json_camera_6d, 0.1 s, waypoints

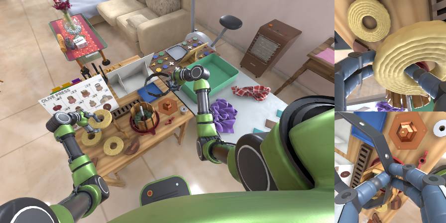R 27 -152 854, -31 28 91, 85 52 13, 0, tips 0 -7 145, 12 7 146, -12 7 146. L -428 86 848, 31 43 85, -13 -86 49, 37, tips 0 27 144, 12 -26 146, -12 -28 146. Base. Camera 1757, 0 -51 -86
{"right": {"position": [0.027, -0.152, 0.854], "rotation": [0.433, -0.809, 0.398, 0.847, 0.516, 0.127], "gripper": 0.000, "thumb": [0.000, -0.007, 0.145], "index": [0.012, 0.007, 0.146], "middle": [-0.012, 0.007, 0.146]}, "left": {"position": [-0.428, 0.086, 0.848], "rotation": [-0.942, 0.258, 0.213, -0.126, -0.864, 0.488], "gripper": 0.037, "thumb": [0.000, 0.027, 0.144], "index": [0.012, -0.026, 0.146], "middle": [-0.012, -0.028, 0.146]}, "base": [0.000, 0.000, 0.000]}

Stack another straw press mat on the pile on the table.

{"right": {"position": [0.027, -0.153, 0.852], "rotation": [0.430, -0.810, 0.399, 0.849, 0.513, 0.125], "gripper": 0.000, "thumb": [0.000, 0.016, 0.131], "index": [0.012, -0.011, 0.136], "middle": [-0.012, -0.010, 0.137]}, "left": {"position": [-0.513, 0.158, 0.900], "rotation": [-0.866, 0.495, 0.065, -0.421, -0.794, 0.438], "gripper": 0.023, "thumb": [0.000, 0.005, 0.137], "index": [0.012, -0.008, 0.141], "middle": [-0.012, -0.008, 0.140]}, "base": [0.000, 0.000, 0.000]}
